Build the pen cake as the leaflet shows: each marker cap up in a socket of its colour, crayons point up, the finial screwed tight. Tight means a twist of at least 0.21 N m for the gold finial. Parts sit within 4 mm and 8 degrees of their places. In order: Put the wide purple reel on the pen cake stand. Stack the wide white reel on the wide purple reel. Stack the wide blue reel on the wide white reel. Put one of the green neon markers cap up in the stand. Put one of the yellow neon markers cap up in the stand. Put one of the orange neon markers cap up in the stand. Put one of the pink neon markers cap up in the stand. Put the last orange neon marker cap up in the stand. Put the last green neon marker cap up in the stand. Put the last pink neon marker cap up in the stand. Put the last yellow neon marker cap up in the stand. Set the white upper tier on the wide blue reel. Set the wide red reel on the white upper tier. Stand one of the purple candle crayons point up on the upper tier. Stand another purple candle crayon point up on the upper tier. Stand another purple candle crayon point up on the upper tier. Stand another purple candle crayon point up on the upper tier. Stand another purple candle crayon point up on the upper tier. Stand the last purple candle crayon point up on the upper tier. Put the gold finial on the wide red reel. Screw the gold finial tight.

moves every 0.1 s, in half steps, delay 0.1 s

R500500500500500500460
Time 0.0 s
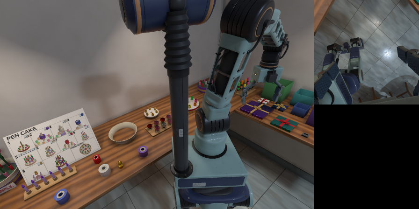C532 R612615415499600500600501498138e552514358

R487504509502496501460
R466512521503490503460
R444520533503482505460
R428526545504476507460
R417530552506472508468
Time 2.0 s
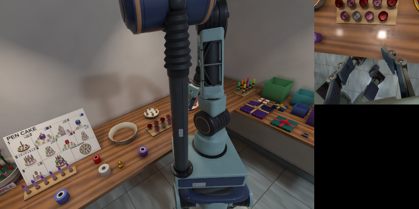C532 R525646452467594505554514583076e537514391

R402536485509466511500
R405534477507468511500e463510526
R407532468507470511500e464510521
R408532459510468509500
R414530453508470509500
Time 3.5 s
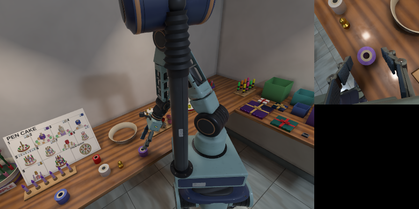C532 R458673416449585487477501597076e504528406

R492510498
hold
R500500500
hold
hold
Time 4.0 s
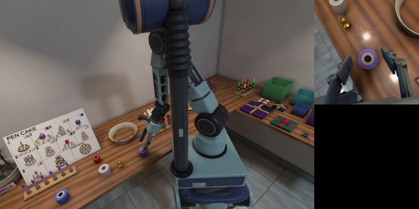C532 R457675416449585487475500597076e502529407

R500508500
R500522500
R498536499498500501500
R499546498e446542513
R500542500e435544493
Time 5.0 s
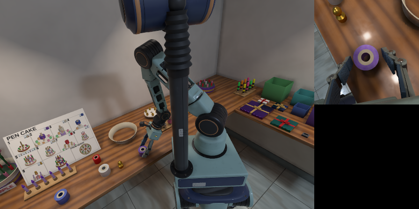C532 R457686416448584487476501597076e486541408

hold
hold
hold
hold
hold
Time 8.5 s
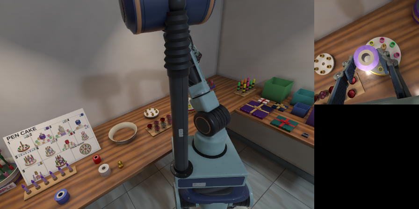C532 R538629532483585550595501531054e515534424

R544494553502522499500
R523516528502512499500
R507518511
hold
hold
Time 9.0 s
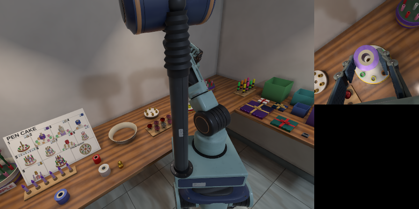C532 R545630540489584552598500520054e515539430

hold
R498510499
R496522501498500499500
R498532501
R500536500
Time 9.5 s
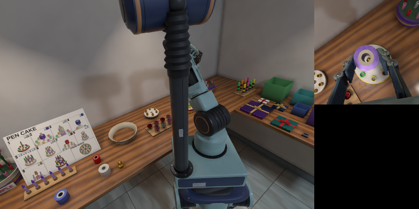C532 R544634540489585552598500520054e515540432

R501542498
R500544500e497518516
R500556500e497524522
R498572499
R500576500
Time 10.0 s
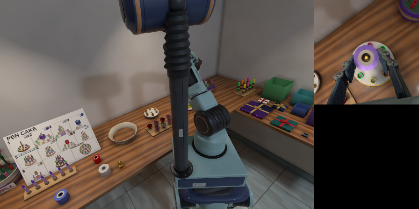C532 R544649540489585552598500520054e515545437

R498576499
R498578499e505536531
R499576502e503540532
R499576502e505540531
R498570501e506538527
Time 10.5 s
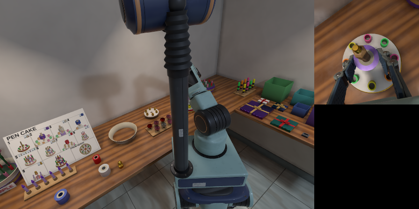C532 R544670540489585552598500520054e517555445

R498556499e502534521
R498538499
R498518499
hold
hold
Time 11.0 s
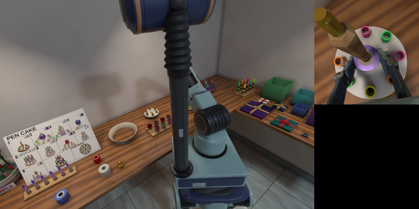C532 R544679540489585552598500520054e518560448

R498502501498500499517
hold
hold
hold
hold
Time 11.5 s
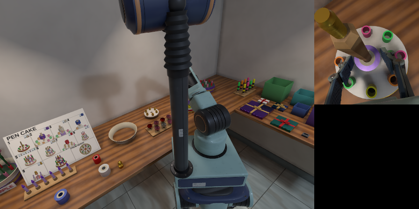C532 R544680540489585551598500520071e517560449

hold
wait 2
R502474501
R502444501
R501418498
R499404498
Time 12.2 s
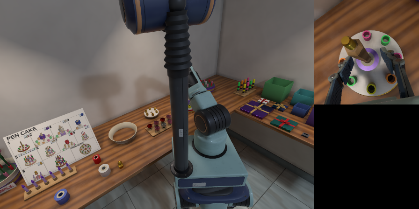C532 R544668540489585551598500520071e517553444

R500396500e491452462
R502390501e489456461
R500394500e491462462
R497398497e493464460
R482406482500496500500e493458454
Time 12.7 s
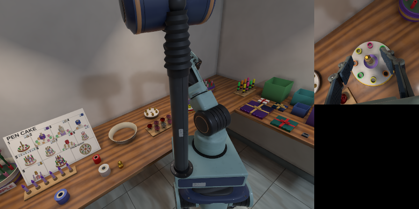C532 R544639539489585551598500520071e515541433

R465418464500490500505e490454443
R446450444500486500500e490454436
R434482430498482499500e491456433
R427504423496480499500
R428516422496480499500
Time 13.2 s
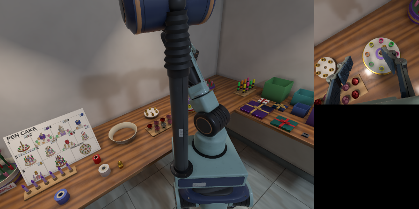C532 R529628523483586549594500534076e513528415

R427524423498482499500
R426526421499482498500
R427524423497482497500e504480453
R425526423496480499500e505482456
R429526424498480499500e510484461
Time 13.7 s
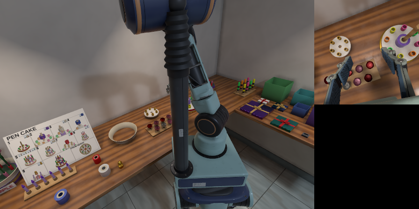C532 R509634502476586544587498549076e515521400

R431524425498480499500
R426524421496480499500
R429524424496482499500
R428526422496482499500
R429524424498482499500
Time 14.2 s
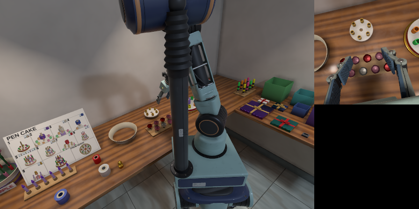C532 R489641480470588538577498564076e519517391

R429524424498480499500
R428524422496480499500e493498481
R426524421496480499500e487500481
R425524423498482499500e486502485
R428526422498482499500e485502489
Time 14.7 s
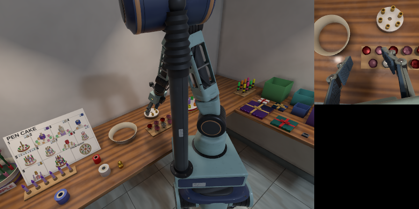C532 R470647459466588531565498576076e517517386

R430524422498480499500e480504490
R429524424498480499500e481506494
R429522424498482499500e478506495
R429522424498482499500
R428522422498480499500
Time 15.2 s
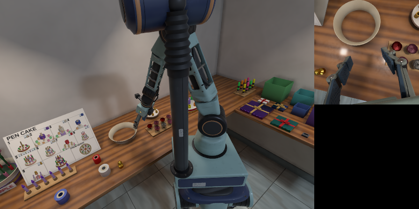C532 R450654437462589524550498586076e511519384

R427522423498480499500
R429522424496482499500
R429522424496482499500
R426522421498480499500
R427522423498480499500
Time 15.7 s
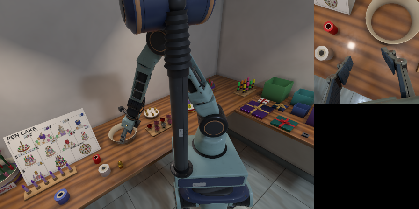C532 R431661415460590515534499594076e499524380

R429520424498482499500
R429520424498482499500
R427520423498482499500
R427522423498482499500e456536451
R432524429500482500500e460536459
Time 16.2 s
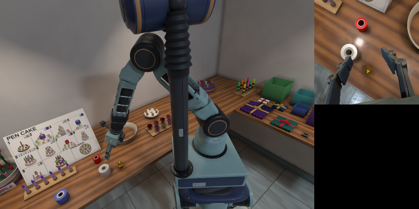C532 R411668394460591507517500599076e486533367

R451530447499486502500e466532481
R470534468498492501500e472524504
R487520488e485512514
R496504499
R500498500
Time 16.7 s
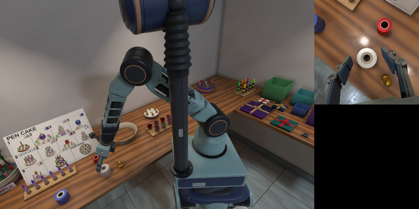C532 R404674386459591503510501599076e480538364

hold
R500502500
R501514498
R501530496502500501500
R501540496
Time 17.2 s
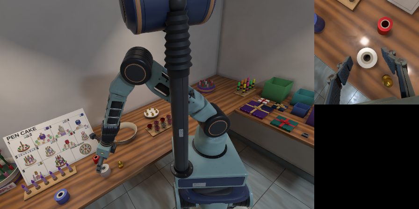C532 R404677385459591504510500599076e478539368

R503544497502500499500e482520595
R501536498e487524598
R498530499499498502500e489526578
R498518499e493516542
Re497508518
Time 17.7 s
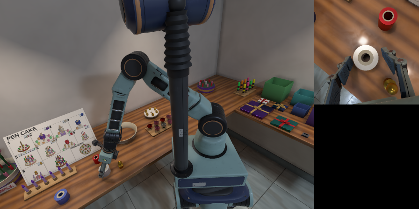C532 R404687385459591505510499600076e474545388

hold
R500500500498500499468
hold
hold
hold
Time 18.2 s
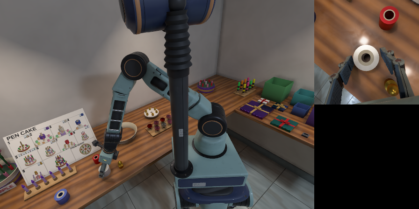C532 R404687385459591504510500600059e474545388

hold
hold
hold
hold
R502482501
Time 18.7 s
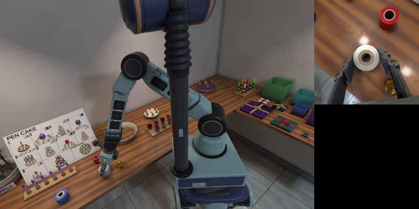C532 R404687385459591504510500600056e474545388

R504464501
R515448513500504500500e527460399
R531434535500510500500e541452400
R548432554502514501500e551452449
R564450570502516499500
